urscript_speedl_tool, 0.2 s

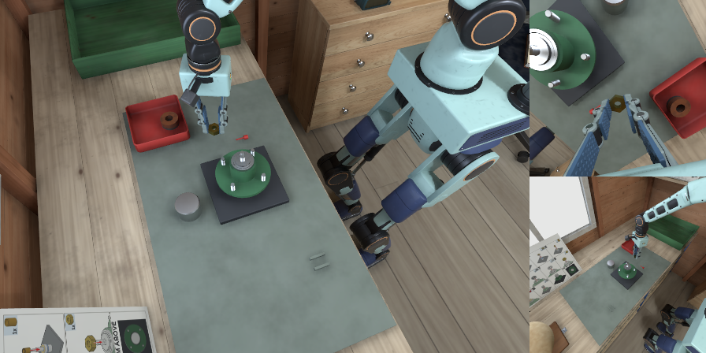R -104 646 542, -1 100 0, -100 -1 3, 26. Base. Camera 748, 2 85 52, 100 -3 0

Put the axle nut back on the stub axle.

speedl(in_tool([0.048, -0.030, -0.201, -0.02, 0.00, -0.75]), a=5)
rq_move(222)
set_base([0.000, 0.000, 0.00])
